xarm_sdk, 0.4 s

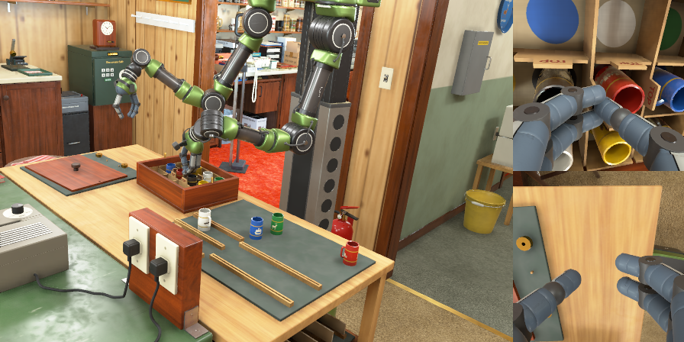R 555 -434 168, 0 0 -100, -96 -27 0, 30, tips 0 -24 146, 12 23 147, -12 23 147. L 523 48 82, 3 -26 -97, 11 -96 26, 0, tips 0 5 145, 12 -3 145, -12 -2 146. Base. Camera 1301 1477 675, -57 -75 -34, -81 58 9
right.set_servo_cartesian([554.7, -433.8, 167.5, -179.9, -0.1, -74.2])
right.set_gripper_position(201)
right.move_thumb(0.0, -23.9, 145.6)
right.move_index(11.5, 22.9, 146.5)
right.move_middle(-11.5, 23.2, 147.0)
left.set_servo_cartesian([523.5, 48.4, 82.5, 165.0, 0.0, 6.5])
left.set_gripper_position(0)
left.move_thumb(0.0, 5.1, 145.2)
left.move_index(11.5, -2.9, 145.2)
left.move_middle(-11.5, -2.1, 145.5)
base.move(0.0, 0.0, 0.0)

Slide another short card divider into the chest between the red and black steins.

right.set_servo_cartesian([555.3, -434.1, 167.4, -180.0, -0.2, -74.2])
right.move_thumb(0.0, -24.0, 145.5)
right.move_index(11.5, 22.5, 147.2)
right.move_middle(-11.5, 23.3, 147.0)
left.set_servo_cartesian([525.1, 51.9, 102.1, 165.2, 0.0, 6.5])
left.move_thumb(0.0, 3.1, 144.2)
left.move_index(11.5, -3.1, 145.8)
left.move_middle(-11.5, -2.4, 145.2)
